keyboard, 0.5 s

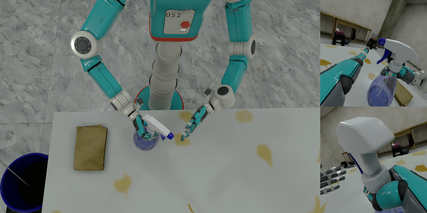R 43 741 187, 96 26 -14, -14 -1 -99, 0, tips 12 24 78, 13 28 81, 3 24 77, -7 34 78, -18 49 71. L 109 712 230, -96 28 10, 9 -5 99, 20, tips 36 -69 49, 18 -95 64, 2 -102 67, -11 -95 64, -26 -79 59. Camera 964, 6 93 35, 100 -6 0

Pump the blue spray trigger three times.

R> d1 r1 L> a1 f1 x1
